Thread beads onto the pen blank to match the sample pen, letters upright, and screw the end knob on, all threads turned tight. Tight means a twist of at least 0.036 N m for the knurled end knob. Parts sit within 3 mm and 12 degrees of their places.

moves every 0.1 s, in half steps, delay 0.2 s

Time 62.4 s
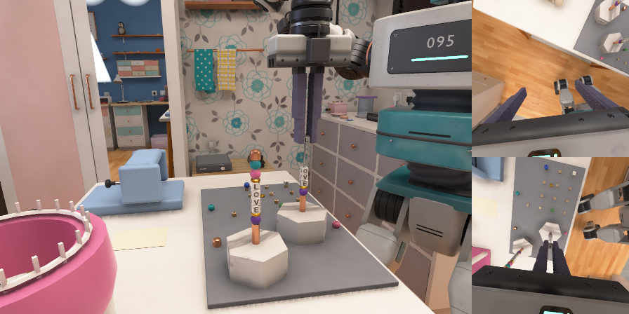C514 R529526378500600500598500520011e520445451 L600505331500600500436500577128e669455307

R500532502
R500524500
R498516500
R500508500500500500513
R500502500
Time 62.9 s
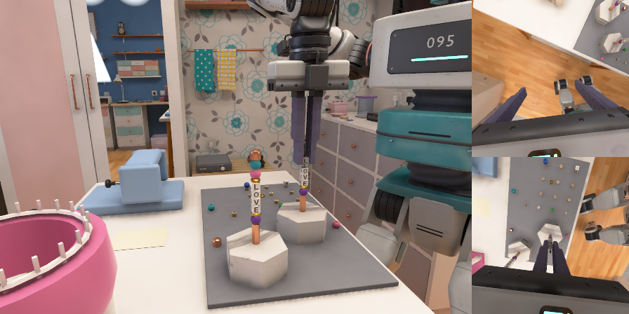C514 R529536378500600500598500520011e518448449 L600505331500600500436500577128e669455307

hold
hold
hold
hold
R493502522500486500500
R487506547500470500500
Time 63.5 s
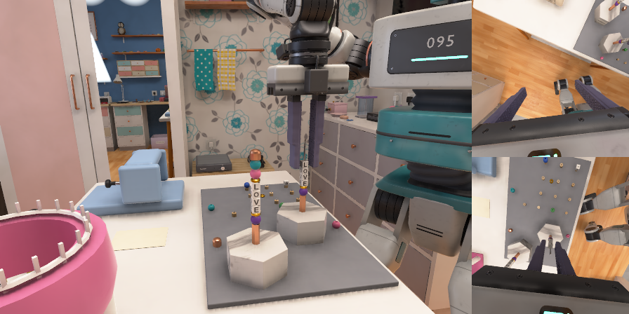C514 R529537378500600500598500520024e518449449 L600505331500600500436500577128e669455307

R478514566500454500500
R475520574500438500500e477516576
R473522578500432500500e481520577
R475522576500430500500e483526579
R477524572502430500500e487530571
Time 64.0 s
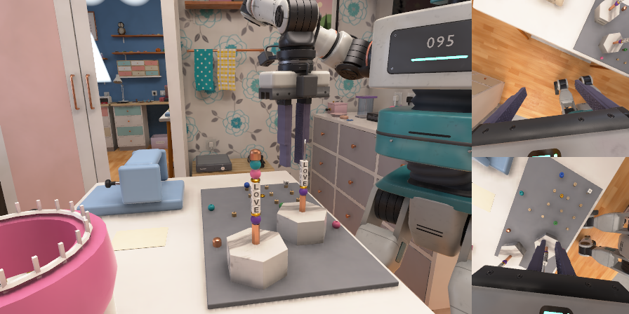C514 R525540391500600500586501551024e514451462 L600505331500600500436500577128e669455307

R476528568502432500500e490532567
R476542564502432500500e492536563
R476554562502430500500e496536554
R476562560502432500500e494554557
R478564558500436500500e498560556
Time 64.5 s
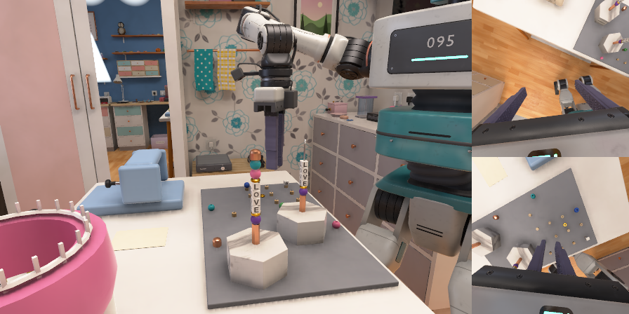C514 R518548410500600499538501593024e511460482 L600505331500600500436500577128e669455307

R481554545500450502500e501544542
R488538529500466502500e502530526
R495518514502484500500e501516510
R498506504502496500500
hold
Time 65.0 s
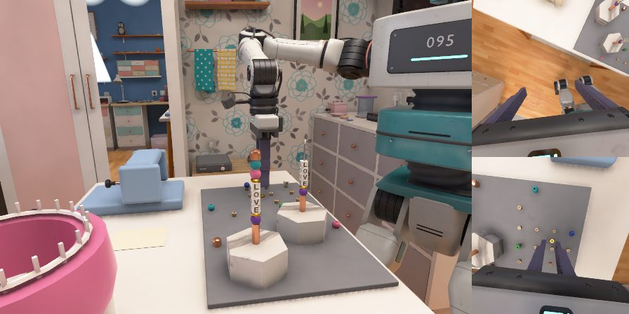C514 R513563423500600499487501599024e510472495 L600505331500600500436500577128e669455307

hold
R500514500500500500500
R500528500
R500530500
R500524498
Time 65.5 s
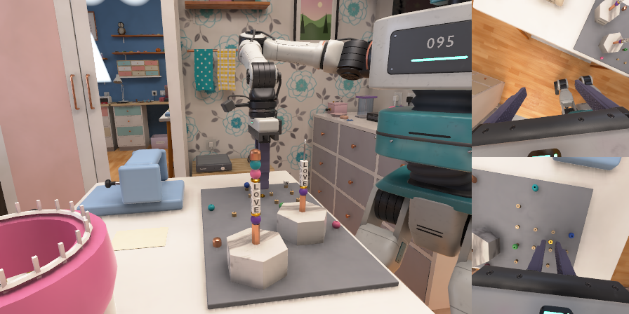C514 R513564424500600500485500599024e510473495 L600505331500600500436500577128e669455307

R500518500
R500512500
hold
hold
R500498500500500500487
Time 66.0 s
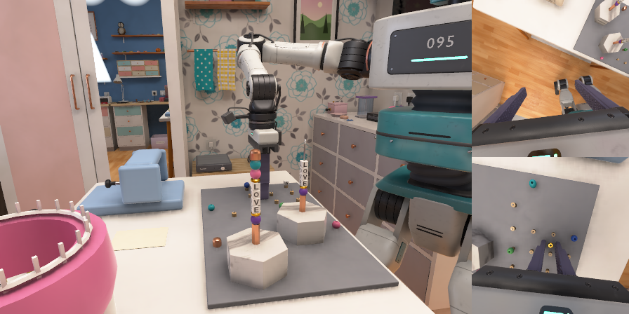C514 R513570424500600500485500599024e509475493 L600505331500600500436500577128e669455307

hold
R500500500
hold
hold
hold
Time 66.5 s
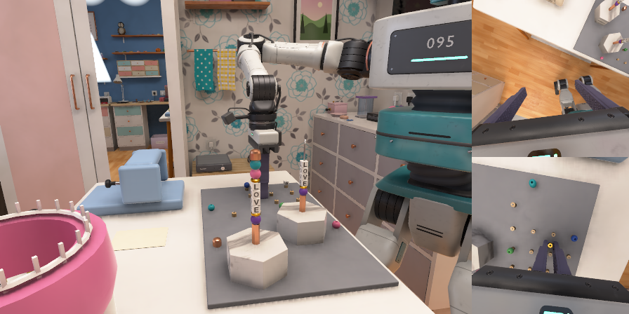C514 R513571424500600500485500599013e509475494 L600505331500600500436500577128e669455307

R500476498500500500497
R502450494
R505428482
R510416467500498500500
R513414453e499454462
R514420445500498500500
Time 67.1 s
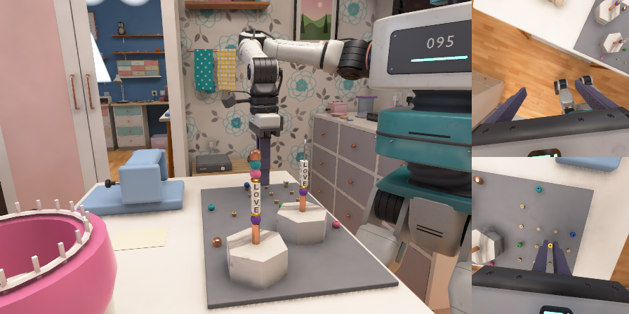C514 R514559421500600500485500599013e510472494 L600505331500600500436500577128e669455307

R516426439500496500500
R518428437500496500500
R524430436500496500500
R528432434
R529436430e513460431
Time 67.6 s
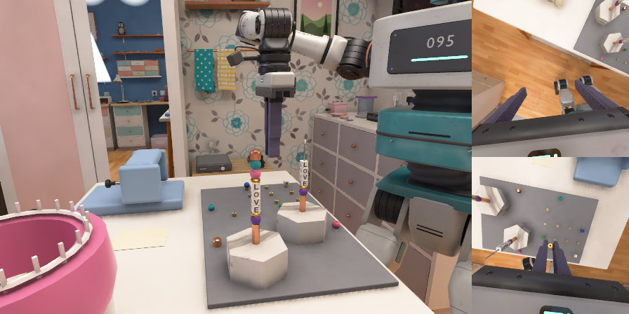C514 R518537405499600500482500598013e510461481 L600505331500600500436500577128e669455307

R529440428e519462427
R529446426e521468426
R529454426e523476426
R524466438
R517480457
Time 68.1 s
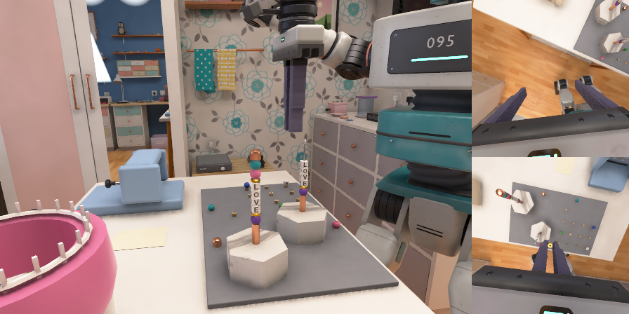C514 R526521386500600500481500598013e514451462 L600505331500600500436500577128e669455307

R509492477
hold
hold
hold
hold
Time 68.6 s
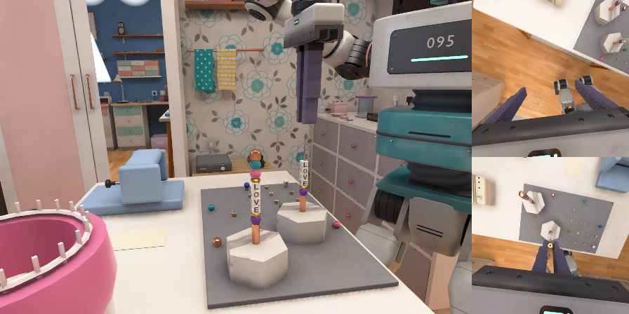C514 R529517378500600500481500598013e517449452 L600505331500600500436500577128e669455307

R498518500
R498534500
R500536500
R500526500
R500518500
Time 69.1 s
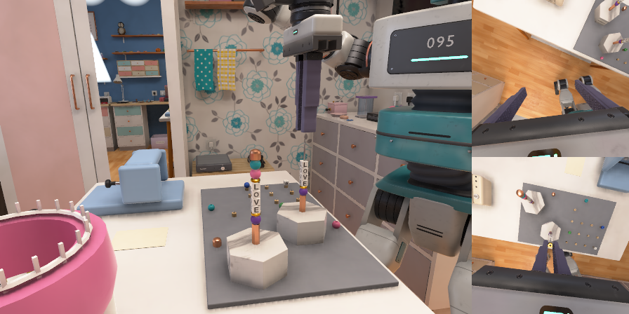C514 R529521378500600500481500598013e516451452 L600505331500600500436500577128e669455307

R500512500
R500506500
R500502500
hold
hold
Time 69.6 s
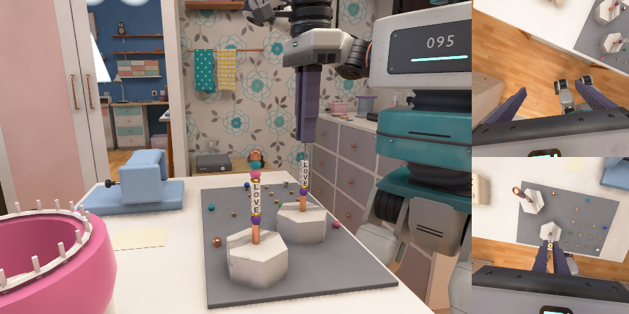C514 R529525378500600500481500598013e515453452 L600505331500600500436500577128e669455307

R500522500
R500540500
R500540500e496510496
R500528500
R500516500500498500500
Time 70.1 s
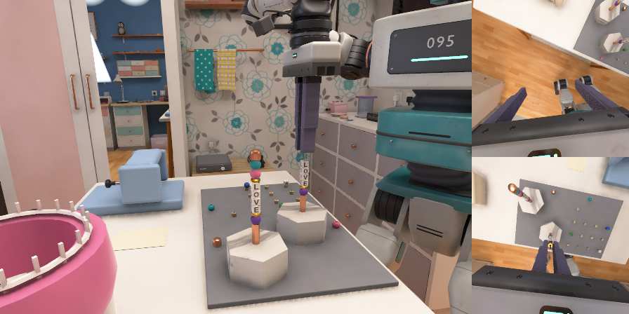C514 R529531378500600500481500598013e515454451 L600505331500600500436500577128e669455307

R500508500500498500512
R500502500500500500500
hold
hold
hold
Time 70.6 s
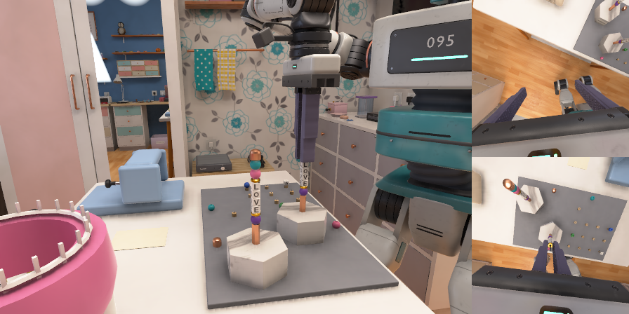C514 R529534378500600500481500598013e514456451 L600505331500600500436500577128e669455307

hold
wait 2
R518504503500498500500
R541510507500496500500
R557528508500492500500
R561550510500490500500
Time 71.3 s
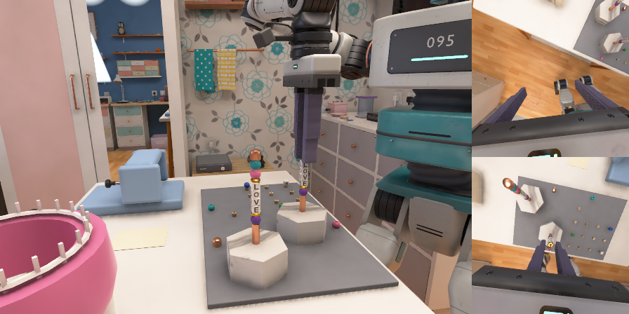C514 R529534378500600500481500598025e514455451 L600505331500600500436500577128e669455307

R553568510500490498500
R541578511500490498500e499524478
R527582510500492500500
R516578507500492500500
R508564505
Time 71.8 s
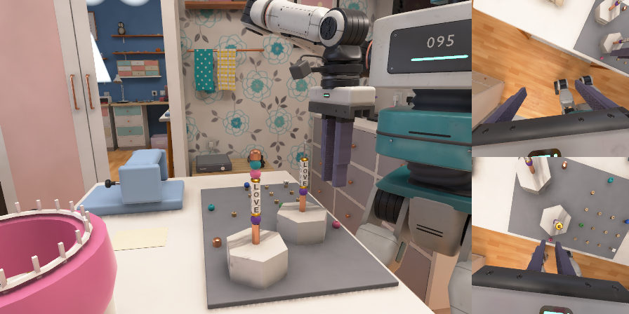C514 R544549381500600500472500596025e514459446 L600505331500600500436500577128e669455307

R504544502
R502522500
hold
hold
hold
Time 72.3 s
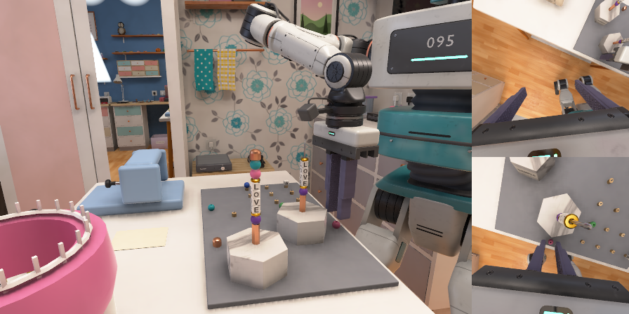C514 R547564382500600500468500595025e514466442 L600505331500600500436500577128e669455307

R500514500
R500528500
R500530502
R500524500
R500518500
R500510500
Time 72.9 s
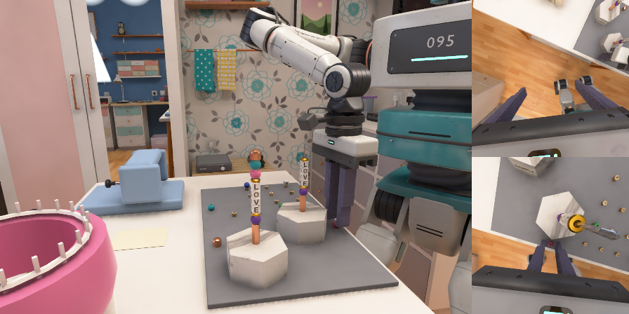C514 R547568382500600500468500595025e513469441 L600505331500600500436500577128e669455307

R500504500
hold
R500500500
R500500500500498500488
hold
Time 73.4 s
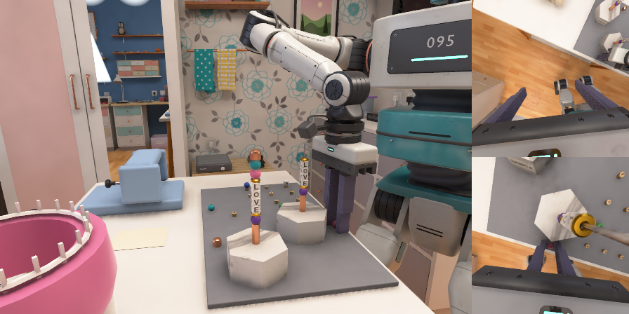C514 R547571382500600500468500595025e513470440 L600505331500600500436500577128e669455307

hold
hold
R500500500500500500497
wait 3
R502476500
R504448502500502500500e503466512
R506424502e505452518
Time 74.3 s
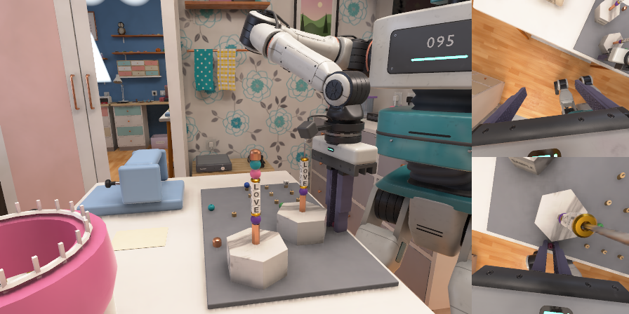C514 R547571382500600500468500595014e513470440 L600505331500600500436500577128e669455307

R508410501500502500500
R504402500500502500500
R498402498
R490402497502504500500
R480404495502506500500e511460521
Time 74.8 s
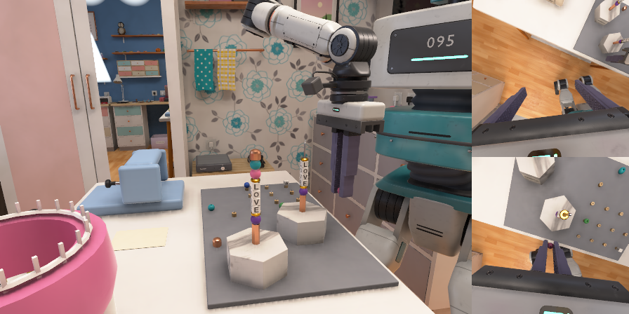C514 R548550382500600499469501595014e515459445 L600505331500600500436500577128e669455307

R467408492e511464521
R457414491500504500500e509472517
R447428488500506500500
R439446486500506500500
R443472488500506500500
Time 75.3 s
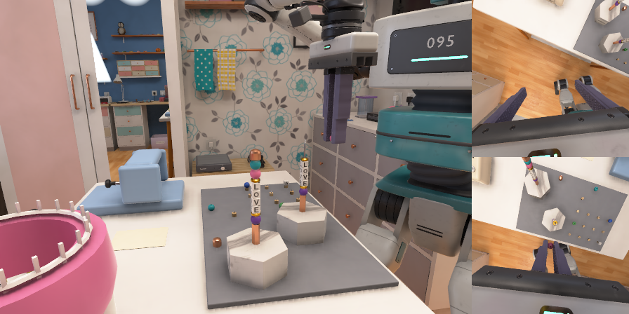C514 R541524381500600500473500596014e517449451 L600505331500600500436500577128e669455307

R457494491
R476504496
hold
hold
hold
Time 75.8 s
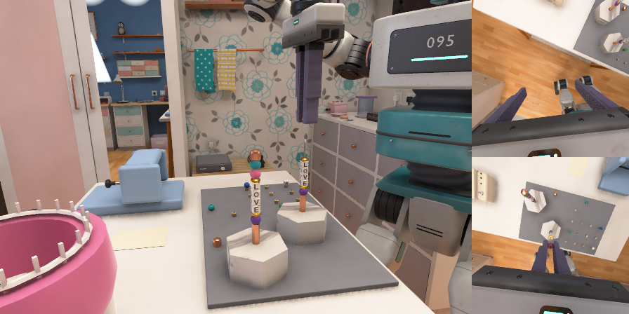C514 R529517378501600500476501597014e517450452 L600505331500600500436500577128e669455307

R502518500
R502534500
R502534502
R500526500
R500518500
